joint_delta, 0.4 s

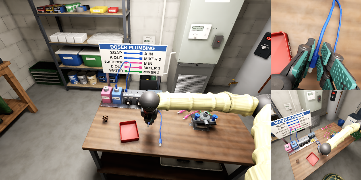R joints 75 52 95 132 60 97 106, 597 -181 120, 30 -15 -94, -46 -89 -1, 15. Torso joints 731. Camera 134 -16 731, 76 -13 -63, -17 -98 0

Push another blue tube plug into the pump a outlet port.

R539415423493229535474485
